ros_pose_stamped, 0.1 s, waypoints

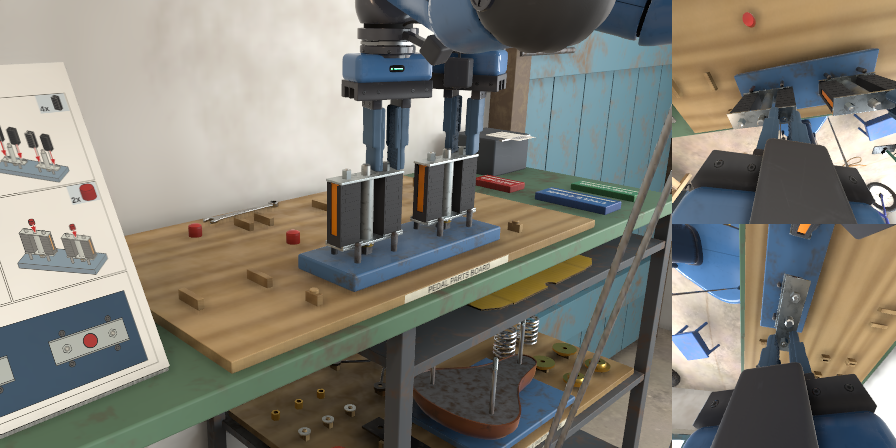R 415 -105 143, 0 0 -100, 93 36 0, 17. L 414 45 144, -1 0 -100, -35 -93 0, 17. Base. Camera -136 627 311, 70 -64 -30, -67 -74 1
right_pose: {position: {x: 0.4148, y: -0.1050, z: 0.1434}, orientation: {x: -0.566, y: -0.825, z: 0.000, w: 0.002}}
right_gripper: {position: 0.0175}
left_pose: {position: {x: 0.4142, y: 0.0447, z: 0.1436}, orientation: {x: 0.984, y: -0.180, z: -0.003, w: 0.000}}
left_gripper: {position: 0.0175}
base: {forward: 0.0000, left: 0.0000, turn_left: 0.000}

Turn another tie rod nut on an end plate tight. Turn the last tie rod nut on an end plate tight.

right_pose: {position: {x: 0.4145, y: -0.1053, z: 0.1435}, orientation: {x: -0.336, y: -0.942, z: 0.001, w: 0.002}}
right_gripper: {position: 0.0055}
left_pose: {position: {x: 0.4136, y: 0.0451, z: 0.1435}, orientation: {x: 0.991, y: -0.134, z: -0.002, w: 0.001}}
left_gripper: {position: 0.0065}
base: {forward: 0.0005, left: 0.0006, turn_left: 0.000}
